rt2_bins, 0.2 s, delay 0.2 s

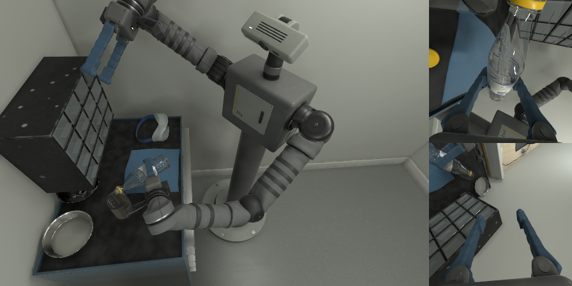R 553 -187 479, 77 19 -61, 44 55 71, 79. L 531 -106 106, -35 -85 -38, -13 -36 93, 53. Camera 692 349 799, -47 -43 -77, -71 70 5

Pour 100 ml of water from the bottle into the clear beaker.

0 128 128 128 128 128 128 93 128 128 131 128 134 128 154
